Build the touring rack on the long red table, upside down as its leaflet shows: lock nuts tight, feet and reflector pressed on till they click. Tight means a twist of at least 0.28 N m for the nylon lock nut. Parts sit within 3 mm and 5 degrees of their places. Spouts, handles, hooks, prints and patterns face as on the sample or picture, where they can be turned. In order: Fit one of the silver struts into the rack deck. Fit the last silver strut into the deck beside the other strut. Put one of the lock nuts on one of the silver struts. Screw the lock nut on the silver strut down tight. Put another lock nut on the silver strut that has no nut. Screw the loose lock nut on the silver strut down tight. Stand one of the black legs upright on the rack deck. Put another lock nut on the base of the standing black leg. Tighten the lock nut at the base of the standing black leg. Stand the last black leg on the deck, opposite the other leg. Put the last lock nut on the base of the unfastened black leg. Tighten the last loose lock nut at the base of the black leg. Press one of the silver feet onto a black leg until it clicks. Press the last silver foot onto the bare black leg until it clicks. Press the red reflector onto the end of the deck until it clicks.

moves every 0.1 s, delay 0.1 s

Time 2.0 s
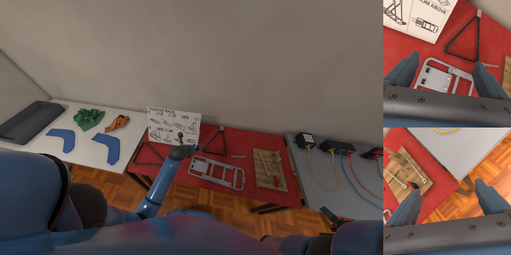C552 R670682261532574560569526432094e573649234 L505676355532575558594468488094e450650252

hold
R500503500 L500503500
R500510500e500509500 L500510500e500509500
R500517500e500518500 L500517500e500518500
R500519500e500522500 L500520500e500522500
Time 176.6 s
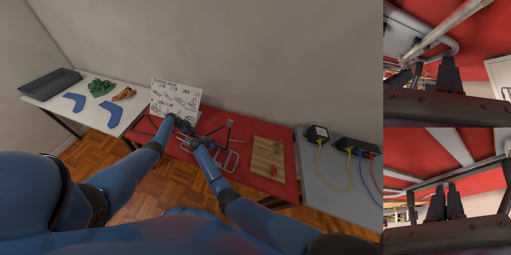C552 R544689370560566545440501580011e542642271 L510692394570571501499500600000e459623319

R500500501500497501500
R499500503500486500500
R498501503500474500500
R498502503500464500500
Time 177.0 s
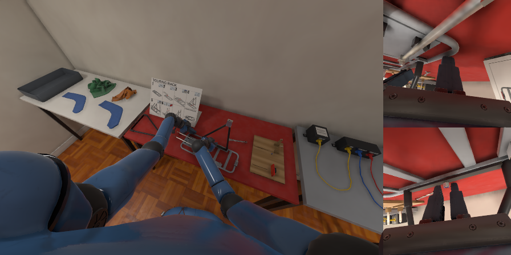C552 R544689370553567553429500571016e543644268 L510692394570571501499499600000e459623319

R498501503500460500500
R498500502500462500500
R497500502500465500500
R497500501500469500500
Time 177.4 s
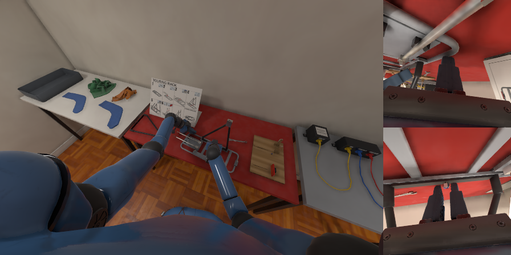C551 R543689371516567572402500522016e552649253 L509692395570571501499499600000e459623319

R498500501501474500500
R498501501501482500484
R499501501500492500500
hold
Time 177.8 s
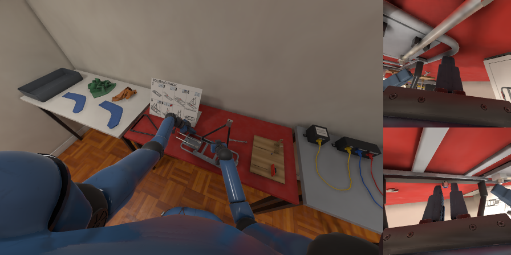C551 R542689371492566575401500489016e556650248 L509692394570571501499499600000e459623319

hold
hold
hold
R500501501499506500500
R500502501499518500500
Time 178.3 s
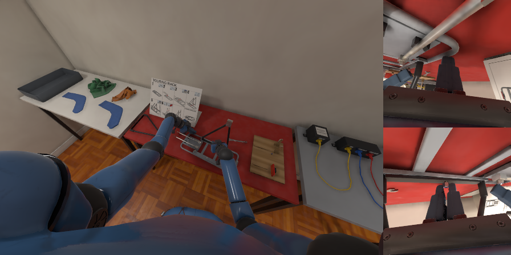C551 R542689371492566574401500490009e555650249 L509692394570571501499499600000e459623319

R501502501500529500500
R502502501500534500500
R502502500500536501500
R503502500500539501500
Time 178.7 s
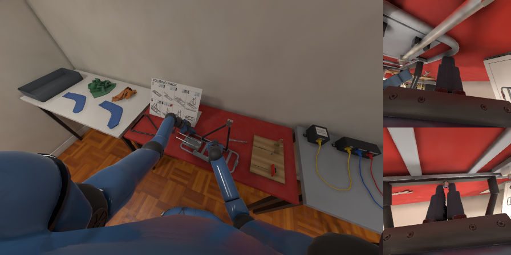C551 R543689371525566571405501532009e551648255 L510692395570571501499499600000e459623319

R503502499500540501500
R502501499500534501500
R502501499500524501510
R501501500500512501507
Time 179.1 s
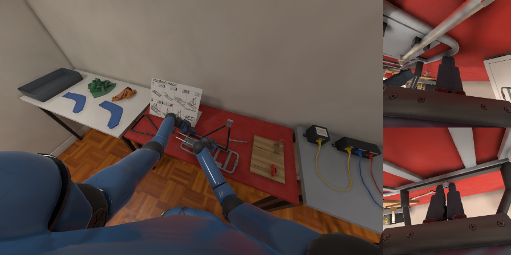C552 R544689370557566549435501576009e542643270 L510692394570571501499499600000e459623319

R501501500500504500500
hold
R500500501
hold
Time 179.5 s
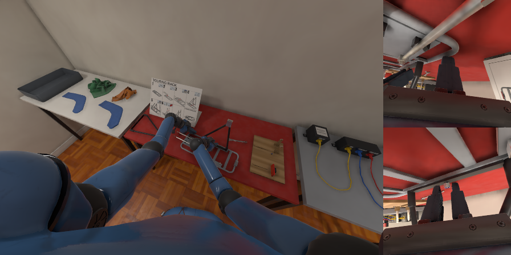C551 R544689370560566545440501580016e541642272 L510692394570571501499499600000e459623319

hold
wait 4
R500501502
R500502502
hold
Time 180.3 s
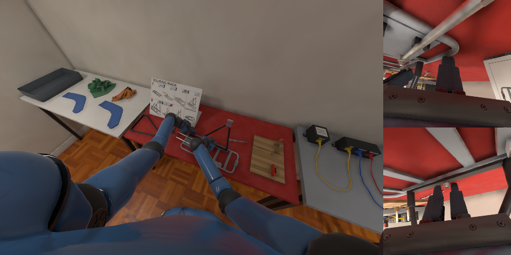C551 R544689370560566545440500580016e541642272 L510692394570571501499499600000e459623319

hold
R500500501500498501500
R500500502500487501500
R499501503500475501500
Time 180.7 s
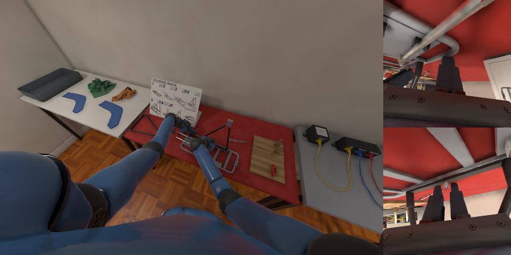C551 R544689371558567547437500578016e542642271 L510692394570571501499499600000e459623319

R499502503499466501500
R498502503500460500500
R497501502500461500500
R497500502500465500500
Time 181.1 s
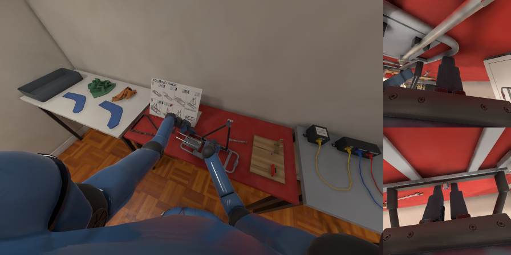C551 R543690371526568569406500535016e550648257 L509692394570571501499499600000e459623319

R497500502501469500500
R498501501501473500500
R499501501500481499484
R499500501500491499500
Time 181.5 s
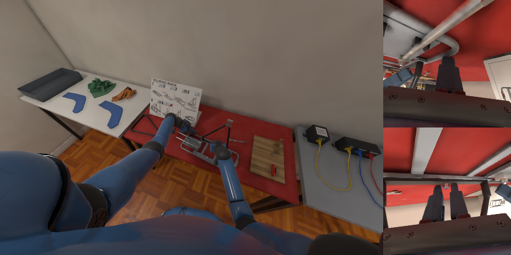C551 R543690372494567574400499493016e555650249 L510692394570571501499499600000e459623319

R499500501500497500500
hold
hold
hold
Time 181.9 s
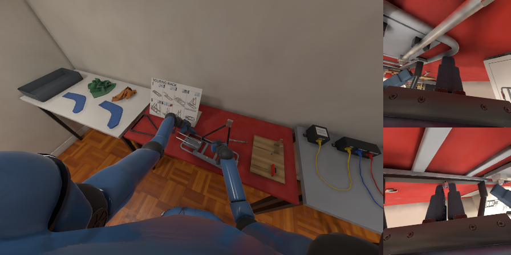C551 R542689372491567574401500488009e556650249 L510692394570571501499499600000e459623319

R500502501499506500500
R501502501499518500500
R502502501499528500500
R502502500499533500500
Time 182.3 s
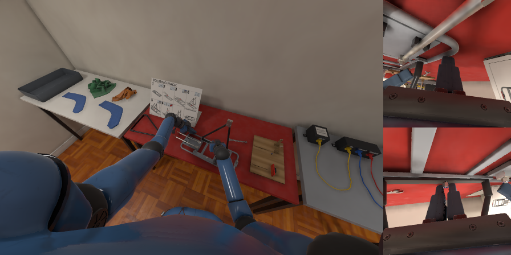C551 R543689372509567574401500512009e554649251 L510692395570571501499499600000e459623319

R502502500500536501500
R503502500500539501500
R503502499500540501500
R502501499500535500500
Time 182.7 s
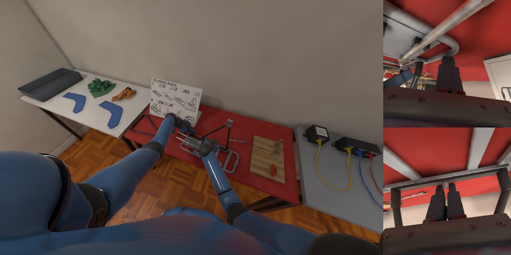C551 R544689371547567557423500563009e546646264 L510692395570571501499499600000e459623319

R501501500500525500510
R500501500500513500507
R500501501500505501500
hold
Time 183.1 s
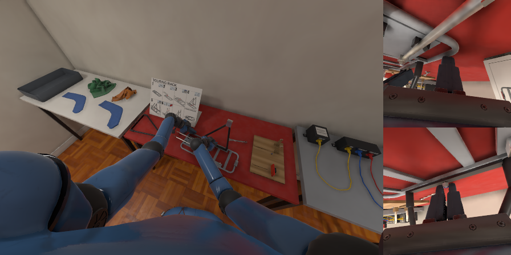C551 R544689371559567545440500580016e542642272 L510692394570571501499499600000e459623319

R500501501500498500500
R500501501500487500500
R499501502500475500500
R499502503500465500500
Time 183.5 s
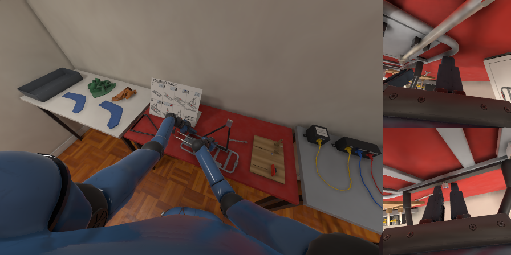C552 R544690371550567555426500567016e545645265 L510692394570571501499499600000e459623319

R498501503500460500500
R497500502500461500500
R497500501500465500500
R497501501500469500500
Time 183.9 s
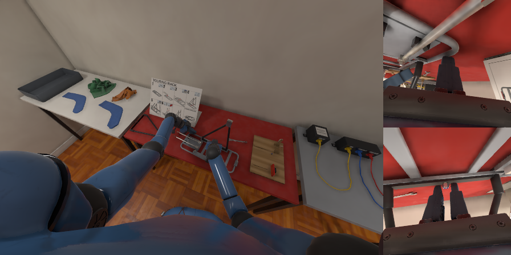C551 R543690372516567572403500523016e552649253 L509692395570571501499499600000e459623319

R498501502500473500500
R498500501501481500484
R499500501501491500500
hold
